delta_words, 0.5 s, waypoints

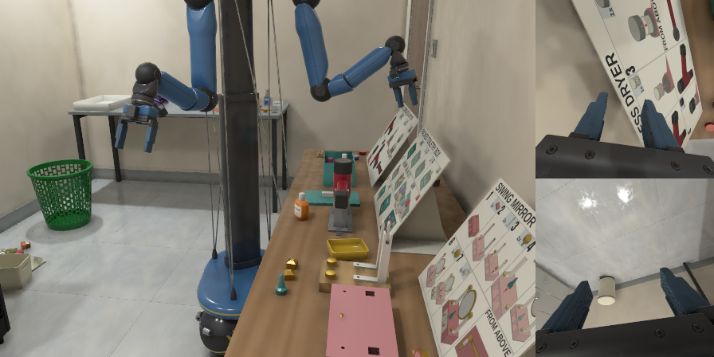R -406 325 1305, -18 90 -39, 92 2 -39, 94. L 541 274 1746, 27 96 -7, -70 25 67, 48. Base. Camera 1336, 0 31 95, 100 1 0

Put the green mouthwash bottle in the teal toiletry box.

R right 0 L right 98 down 25 away 53 tipaway 5 cw 11 tipleft 4 B500500500
